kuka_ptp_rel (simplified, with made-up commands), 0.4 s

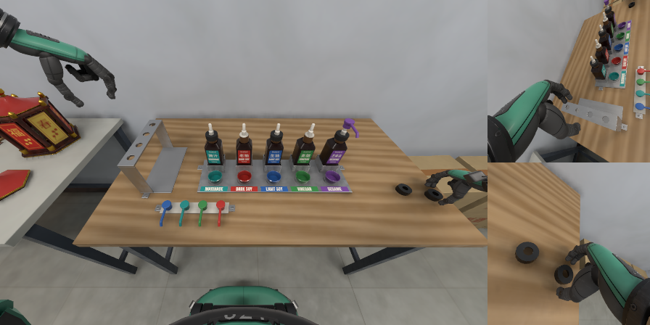R joints 93 85 -120 62 125 -27 -27, 438 -683 25, 0 1 -100, 97 -26 0, 60, tips 15 10 124, 24 84 126, 6 84 126, -10 41 66, -21 39 59. L joints 121 72 -97 83 117 -76 -34, 520 369 334, 0 0 -100, -68 73 0, 52, tips 15 -13 124, 23 -80 125, 6 -80 125, -10 -40 66, -22 -39 60. Torso joints 265. Base. Head 0 41. Camera 128 0 518, 68 0 -73, 0 -100 0

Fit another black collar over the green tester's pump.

R: PTP_REL {A1 -0.83, A2 -0.53, A3 -0.05, A4 -0.54, A5 1.49, A6 0.50, A7 -0.99}
R: GRIP(60.0)
L: GRIP(52.3)
